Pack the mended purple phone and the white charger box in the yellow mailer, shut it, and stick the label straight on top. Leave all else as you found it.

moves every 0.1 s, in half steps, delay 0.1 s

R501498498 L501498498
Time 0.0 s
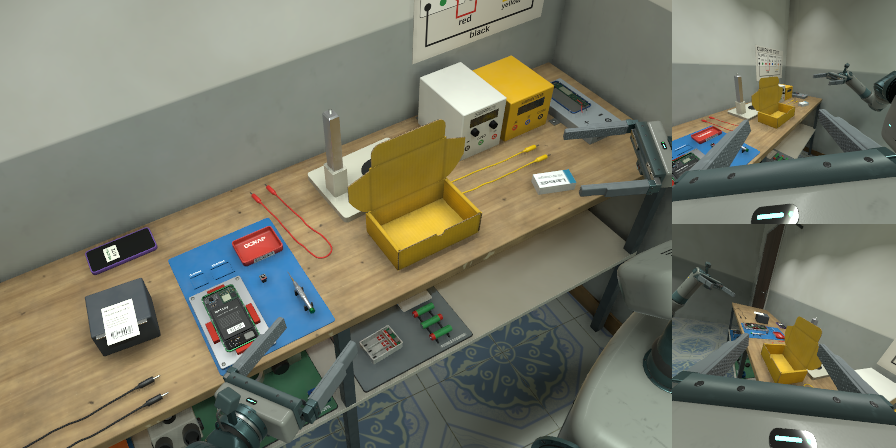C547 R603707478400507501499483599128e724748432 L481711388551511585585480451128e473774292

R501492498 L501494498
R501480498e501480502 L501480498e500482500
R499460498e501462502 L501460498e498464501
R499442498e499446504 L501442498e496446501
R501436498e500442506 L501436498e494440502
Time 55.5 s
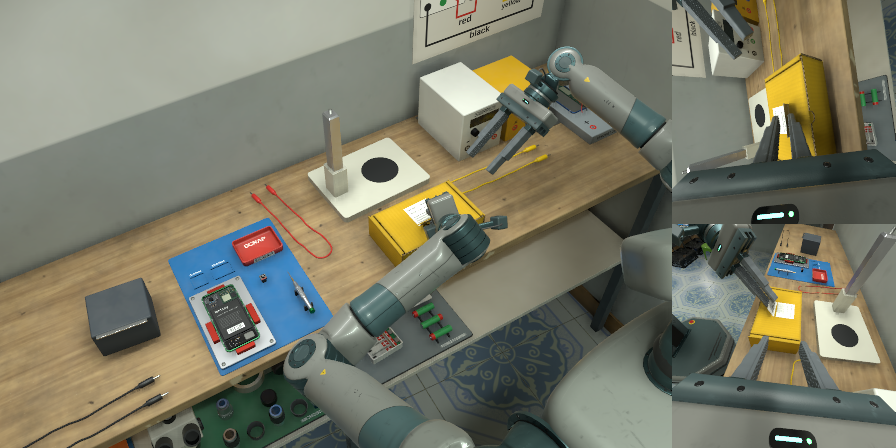C547 R566736512434564462450500587057e665717476 L539747483492561579531577444016e479738387

L517470470e478446519
L502482506e479440521
L491502536e487460514
L485516544e493482506
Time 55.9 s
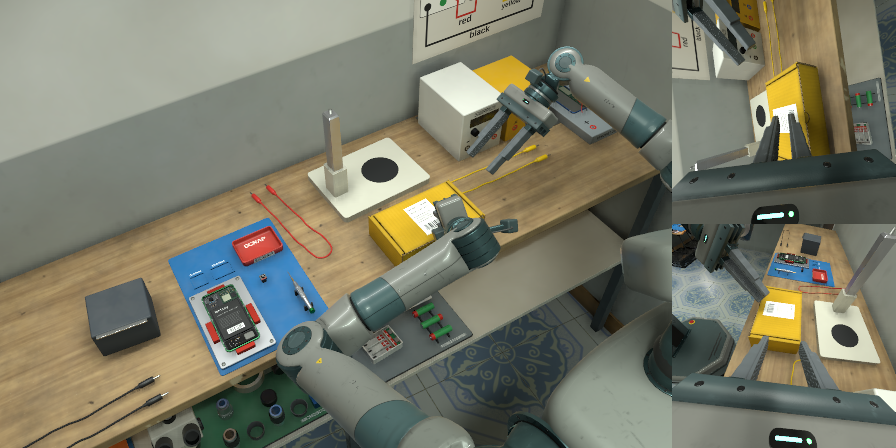C547 R566736512434564462450500587057e665717476 L541743480491561579531577444016e477732389

L488520530
L492522515
L495524504
L498520501
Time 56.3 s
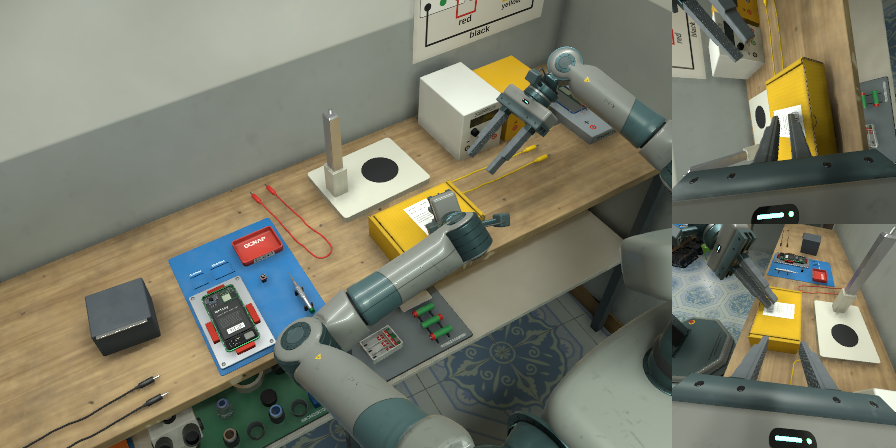C547 R566736512434564462450500587057e664717476 L539748485491561579531577444016e476731389

L498508501
L495490505
L491478513
L481478530
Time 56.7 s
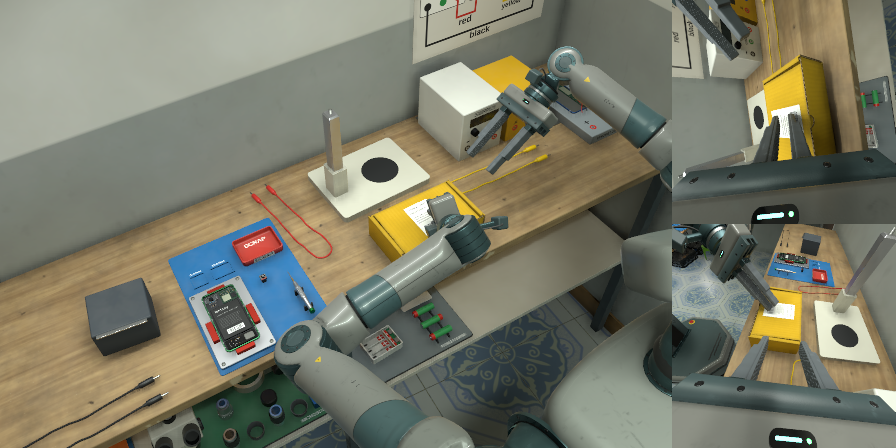C547 R566736512434564462450500587057e664717476 L539748486491561579531577444016e476731389

L475486542
L477504536
L485516521
L495518505
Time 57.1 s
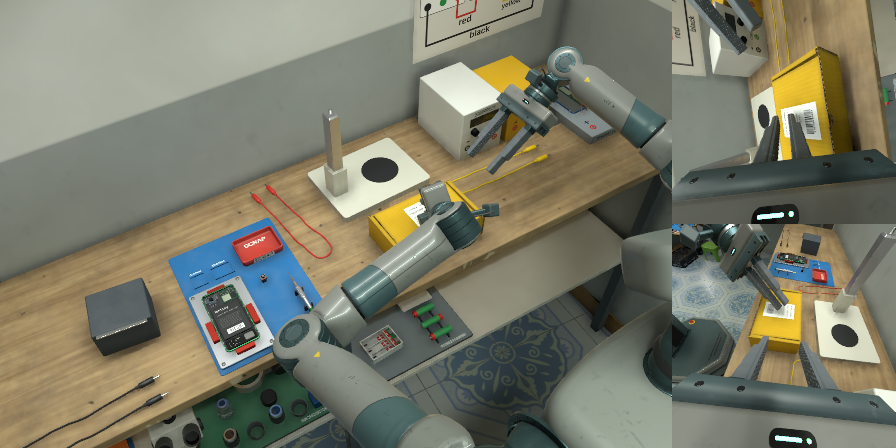C547 R566736512434564462450500587057e664717476 L535748492492561579531577444016e476729390

L498508501
L499490502
L494478510
L483478528
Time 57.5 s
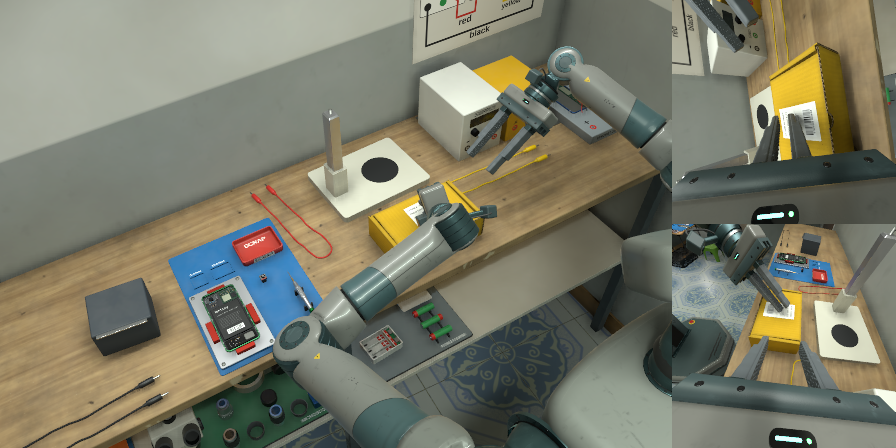C547 R566736512434564462450500587057e665717476 L535748493491561579531577444016e476729390

L476486540
L477506536
L487518520
L495518505
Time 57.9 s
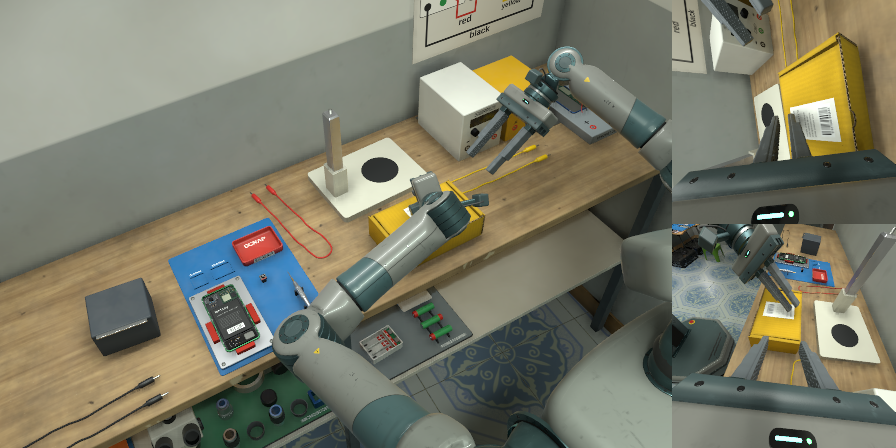C547 R566736512434564462450500587057e665717476 L532747499492561579531577444016e476726391

hold
hold
hold
L499486498
L500466494499500498517
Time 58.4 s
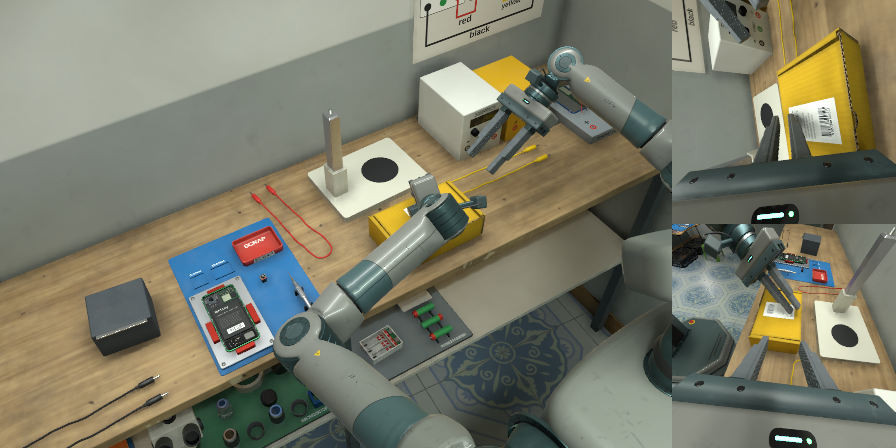C547 R566736512434564462450500587057e664717476 L532748499491561579531577444016e476728391

L511436474
L520414447500500500530
L511412422
L492424405500500500517
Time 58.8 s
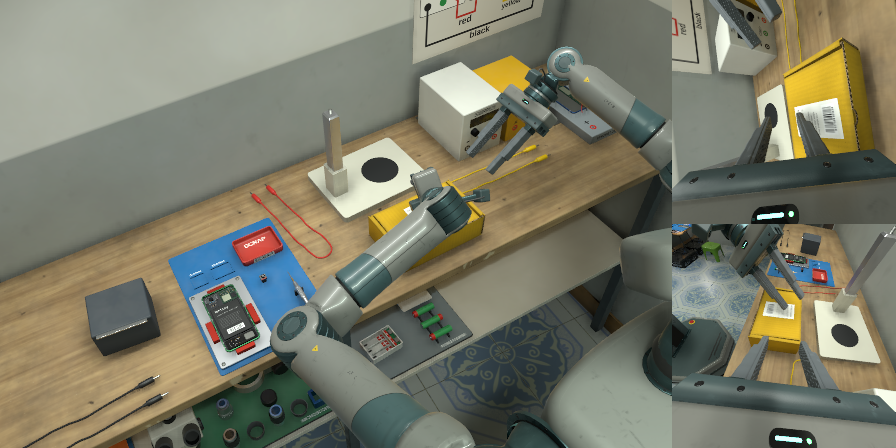C547 R566737512434564462450500587057e665717476 L533741496492561579531577444048e475724392

L463446392
L440460382500500500515
L427470375
L427474381
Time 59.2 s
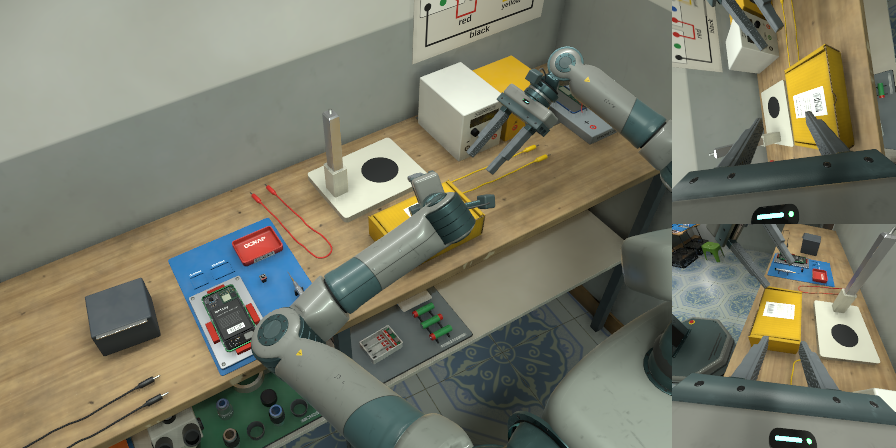C547 R566736512433564462450500587057e664717476 L529730480492561579531577444080e466720387

L448484413
L470492452
hold
hold
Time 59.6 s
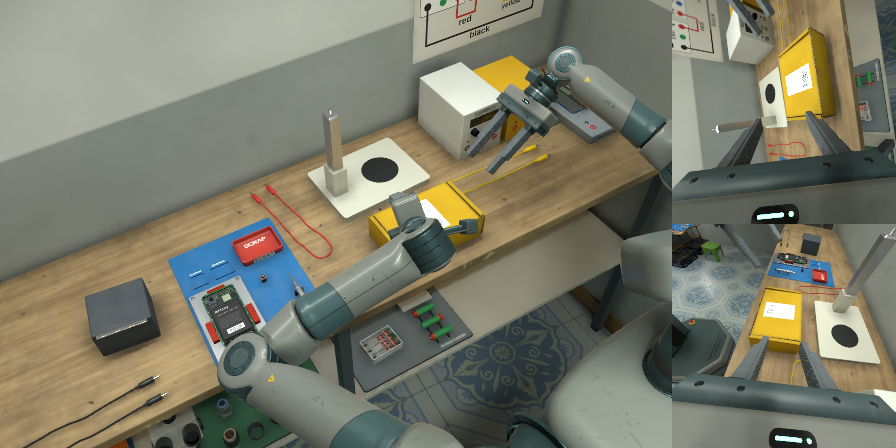C547 R566736512434564462450500587057e665717476 L520727464492560579531577444080e456719376

hold
hold
hold
hold
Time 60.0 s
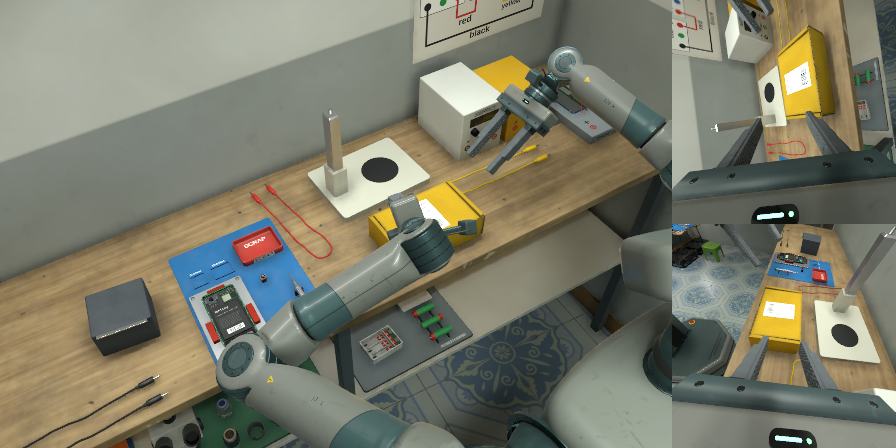C547 R566736512434564462450500587057e665717476 L520727464492561579531577444080e455719376

hold
hold
hold
hold
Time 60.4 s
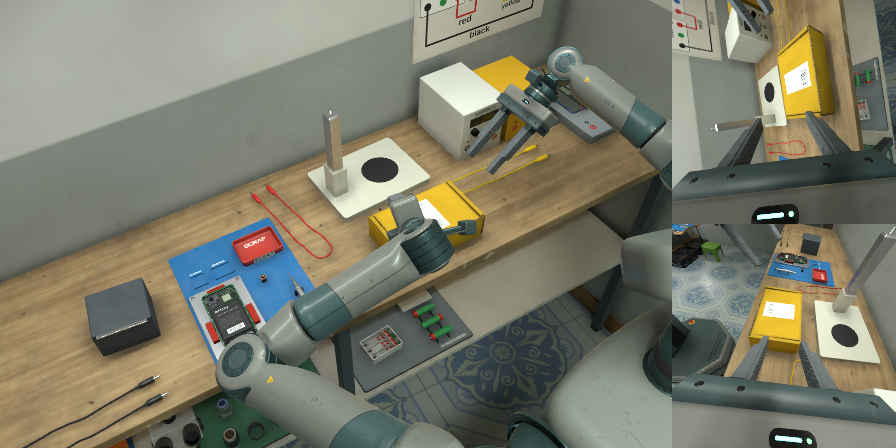C547 R566736512434564462450500587057e665717476 L519727464492561579531577444080e455719376

hold
hold
hold
hold
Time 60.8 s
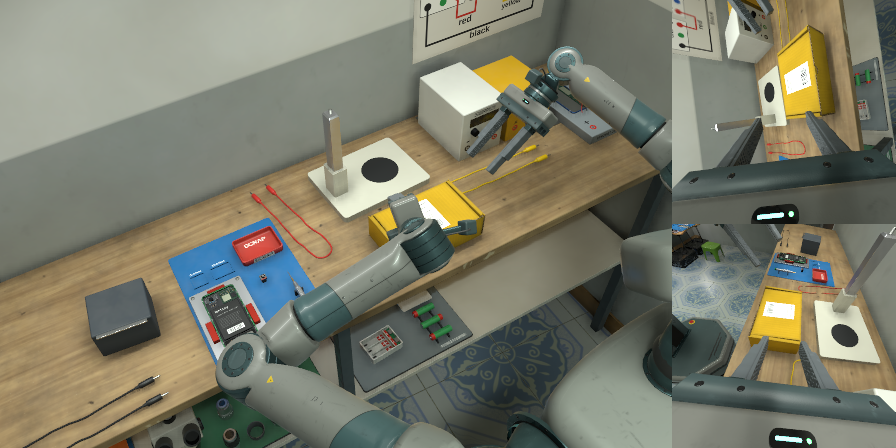C547 R566736512434564462450500587057e665717476 L520727464492561579531577444080e455719376

done
